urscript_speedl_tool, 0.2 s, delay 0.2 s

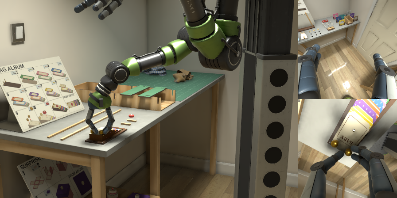R -189 495 1524, 0 100 0, 96 0 27, 17, tips 0 -17 145, 12 17 147, -12 16 146. L -141 24 1007, -73 57 -38, -47 -1 88, 126, tips 0 75 145, 12 -74 147, -12 -74 147. Base. Camera 547, 0 24 97, 100 0 0

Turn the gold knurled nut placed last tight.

speedl(in_tool([0.000, 0.000, 0.000, 0.00, 0.00, 0.00]), a=5) # right
rq_move(240) # right
set_thumb([0.000, 0.025, 0.000]) # right
set_index([0.000, -0.028, 0.001]) # right
set_middle([0.000, -0.025, 0.000]) # right
speedl(in_tool([0.000, 0.000, 0.000, 0.00, 0.00, 0.00]), a=5) # left
rq_move(0) # left
set_thumb([0.000, 0.000, 0.000]) # left
set_index([0.000, 0.000, 0.000]) # left
set_middle([0.000, 0.000, 0.000]) # left
set_base([0.000, 0.000, 0.00])
